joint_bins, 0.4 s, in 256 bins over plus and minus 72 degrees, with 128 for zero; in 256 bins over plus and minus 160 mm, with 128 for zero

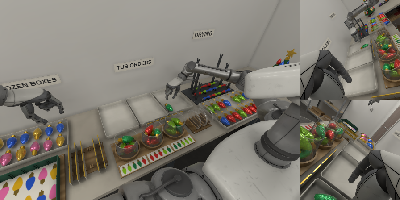R joints 66 59 -56 94 121 -64 -53, 644 -159 101, -1 19 -98, -5 98 19, 27, tips 14 21 134, 16 81 135, 7 47 80, -11 43 71. L joints 75 104 -58 92 147 -78 -57, 522 480 313, 6 -16 -99, -36 92 -17, 28, tips 14 -21 134, 17 -81 136, 7 -47 80, -11 -44 71. Torso joints 593. Base. Camera 31 328 685, 69 -37 -62, -46 -89 2

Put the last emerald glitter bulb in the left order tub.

109 122 140 116 141 131 104 85 128 126 128 128 130 128 128 128 128 128 128 128 128 128 128 128 128 128 128 68 128 128 128 128 128 128 128 128 128 128 128 128 128 128 128 128
